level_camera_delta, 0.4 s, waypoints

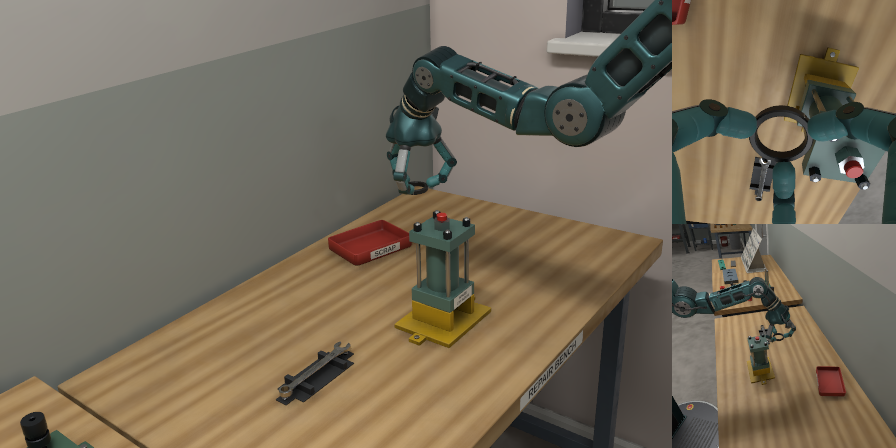R 113 494 1252, 0 100 0, 53 0 -85, 42, tips 0 -31 137, 25 14 136, -25 14 137. Base. Camera 729, -3 41 91, 100 7 0

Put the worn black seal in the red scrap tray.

R500500500500500500485t500509495i488493493m514492492 B538500500
